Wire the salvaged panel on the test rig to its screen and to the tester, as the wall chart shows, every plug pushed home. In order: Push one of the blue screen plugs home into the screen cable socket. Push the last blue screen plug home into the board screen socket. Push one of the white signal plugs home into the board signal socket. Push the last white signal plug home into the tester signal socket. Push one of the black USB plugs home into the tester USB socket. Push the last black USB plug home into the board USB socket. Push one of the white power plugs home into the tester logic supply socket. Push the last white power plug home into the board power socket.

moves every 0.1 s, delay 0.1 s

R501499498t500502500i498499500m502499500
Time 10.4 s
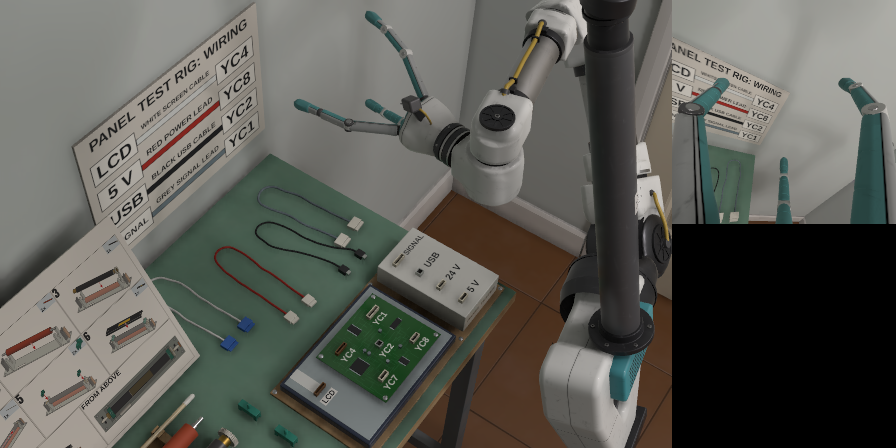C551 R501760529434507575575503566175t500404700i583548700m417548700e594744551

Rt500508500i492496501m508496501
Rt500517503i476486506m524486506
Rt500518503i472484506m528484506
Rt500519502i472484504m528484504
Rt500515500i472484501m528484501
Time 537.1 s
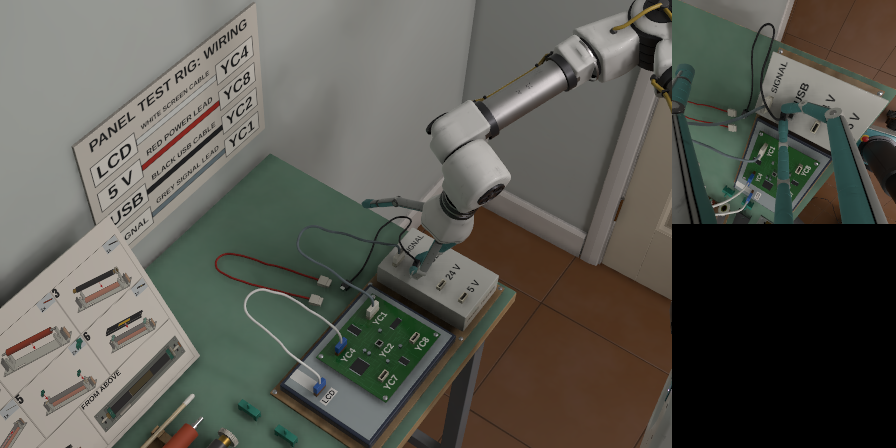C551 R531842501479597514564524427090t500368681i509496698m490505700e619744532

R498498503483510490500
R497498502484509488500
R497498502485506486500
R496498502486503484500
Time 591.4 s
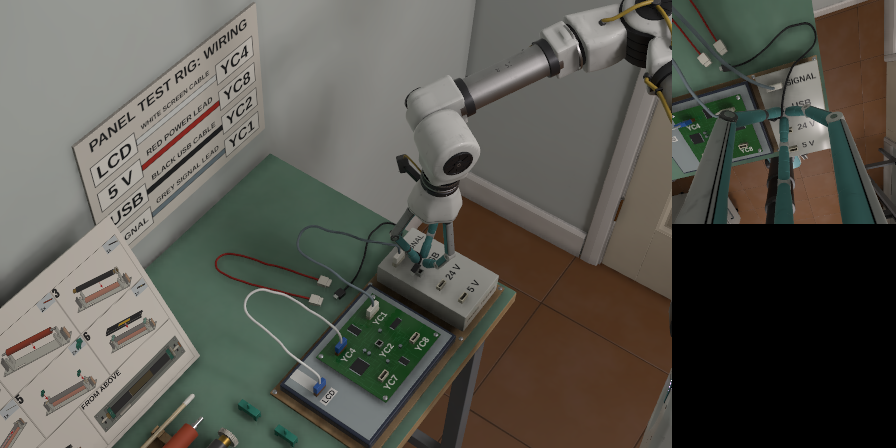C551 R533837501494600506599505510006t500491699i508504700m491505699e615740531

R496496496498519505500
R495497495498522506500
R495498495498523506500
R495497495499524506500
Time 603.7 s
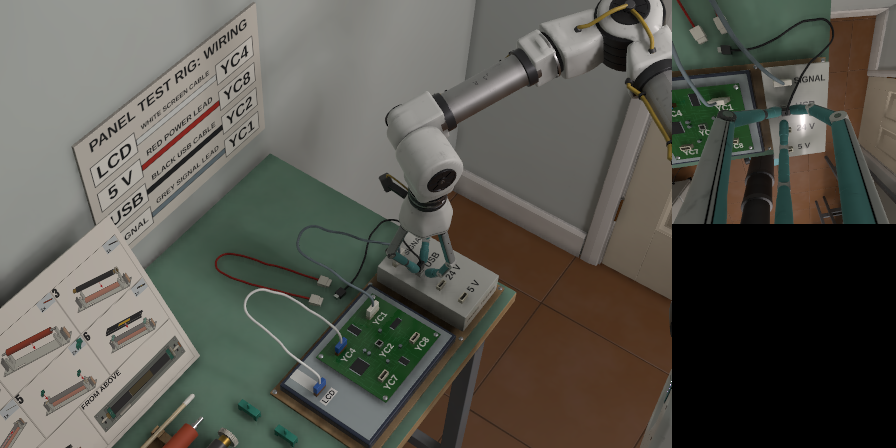C551 R532841499503599510596494529014t500490699i513508701m487508699e605740530

hold
hold
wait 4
R501499498
R501498498500501500500
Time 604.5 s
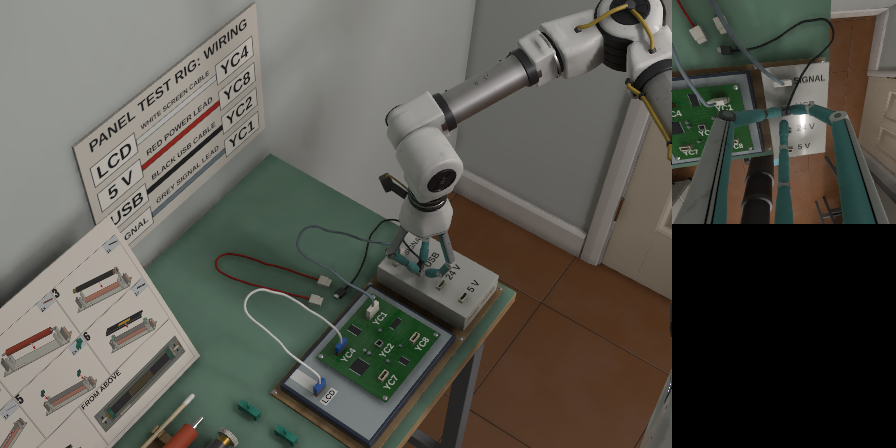C551 R532841499503599510596494529014t500490699i513508701m487508699e605740530

R501497498500504500500
R501498498500507500500
R500498498500507500500
R500499499
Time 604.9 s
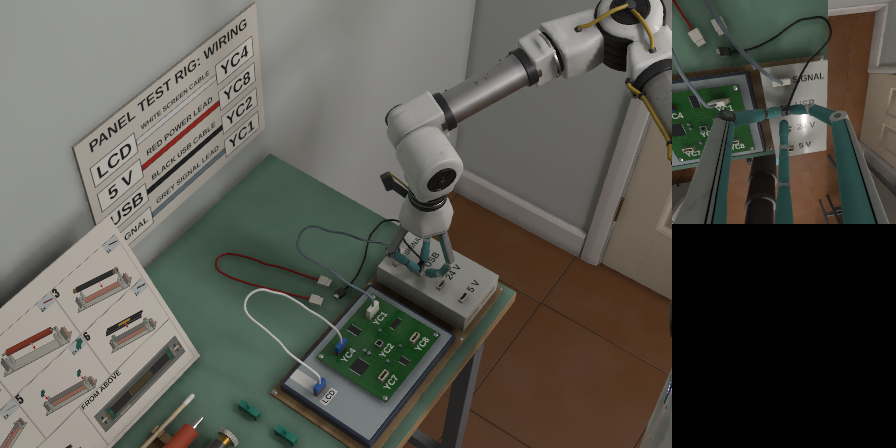C551 R533840498504599510597494523014t500490699i513508701m487508699e605740530

R500500499
hold
R501501498
hold
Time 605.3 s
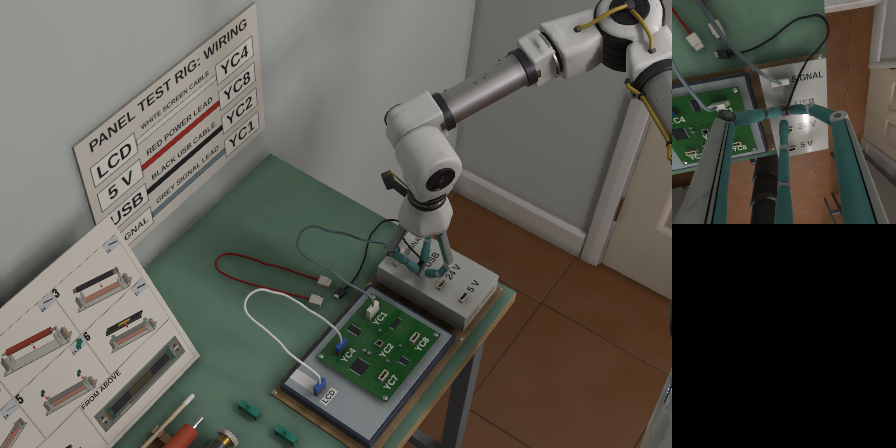C551 R533840498504599509597494522014t500490699i513508701m487508699e605740530

R501501498
hold
R500501499
hold
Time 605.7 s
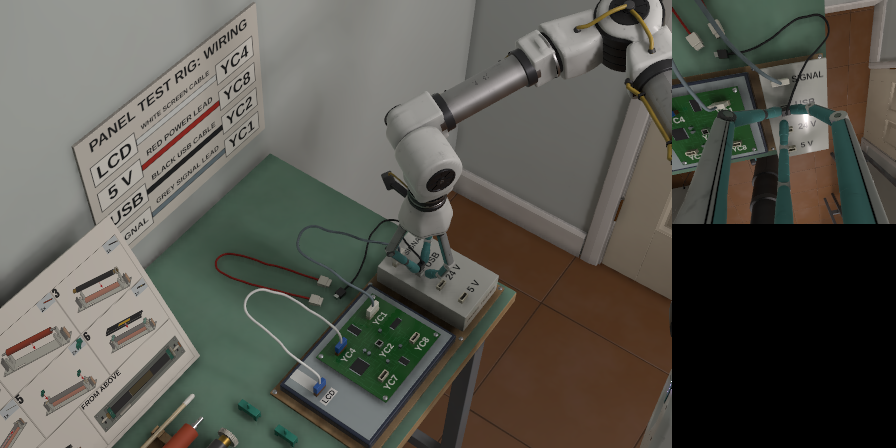C551 R533841498504599510597494521014t500490699i513508701m487508699e605740530

hold
hold
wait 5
R501499498
R501498498
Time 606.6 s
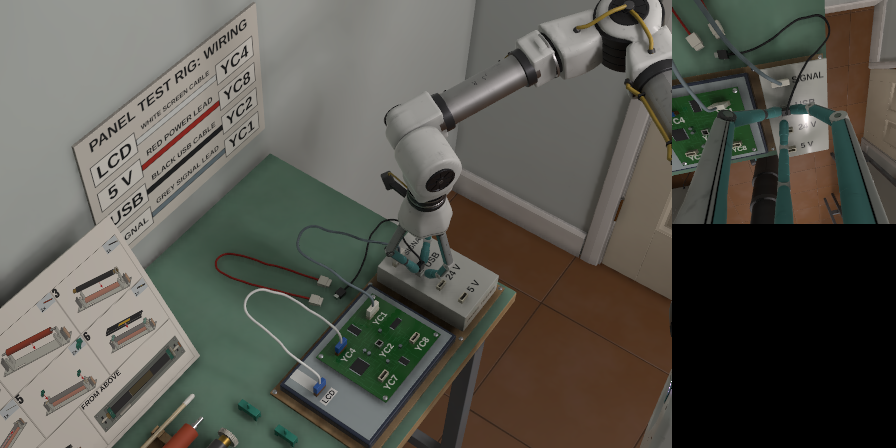C551 R532841499504599510597494521014t500490699i513508701m487508699e605740530

R501497498
hold
R500498498
R500499498
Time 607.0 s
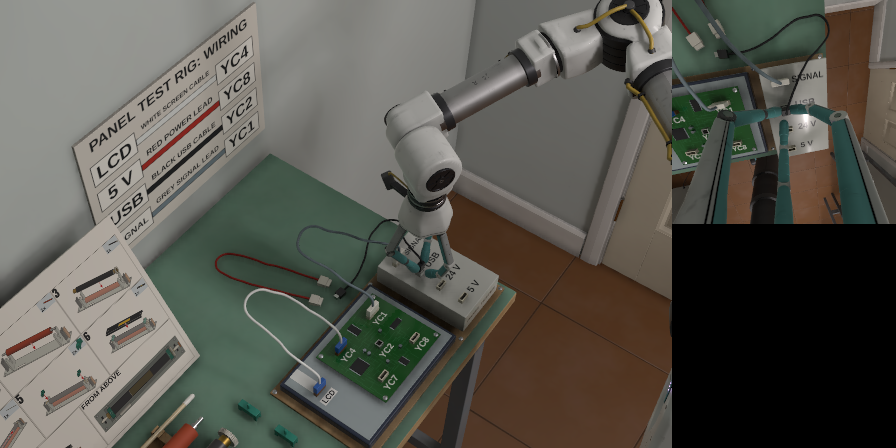C551 R533840498504599509597494522014t500490699i513508701m487508699e605740530

R500500498
R500501498
hold
R500501499
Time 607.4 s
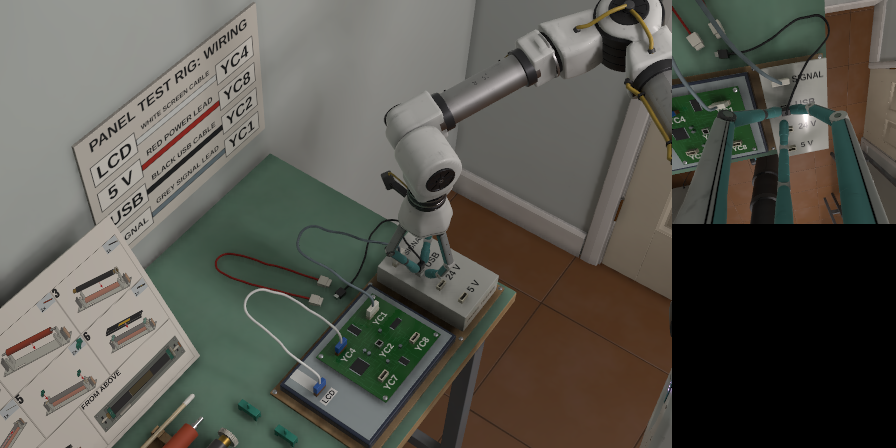C551 R532840498504599510597494522014t500490699i513508701m487508699e604740530

R501501499
hold
hold
hold
